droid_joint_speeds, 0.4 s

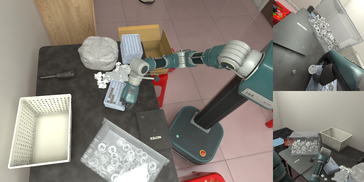R joints -22 32 46 112 63 -80 -50, 348 -467 42, 9 -17 -98, 90 44 1, 20, tips 15 22 124, 15 72 125, 6 44 74, -10 40 66, -21 39 59. Torso joints 611. Camera 731 -259 949, -45 -21 -87, -56 82 10

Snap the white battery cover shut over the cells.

[0.01, -0.03, -0.06, -0.10, -0.03, 0.09, -0.09, 0.78, 0.000, 0.000, 0.000, 0.000, 0.000, 0.000, 0.000, 0.000, 0.000, 0.000, 0.000, 0.000, 0.000, 0.000, 0.000, 0.000]
